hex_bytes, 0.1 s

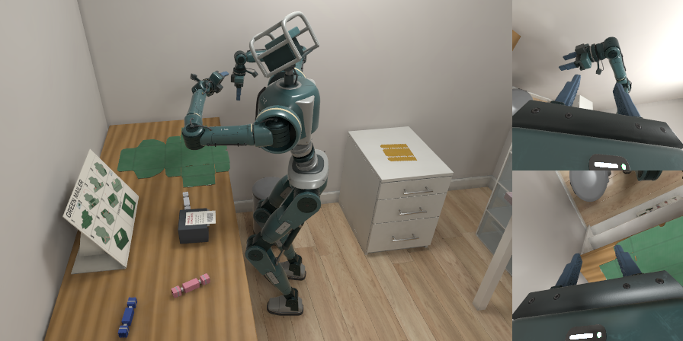R -102 915 2061, -7 100 -1, -3 -1 -100, 61. L -166 733 1839, 37 15 92, 56 -82 -10, 61. Base. Camera 1119, 0 56 83, 100 1 0

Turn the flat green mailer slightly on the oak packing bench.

77C84E84D7FF7E97F982D8C97D680C7F39085A4832800800800
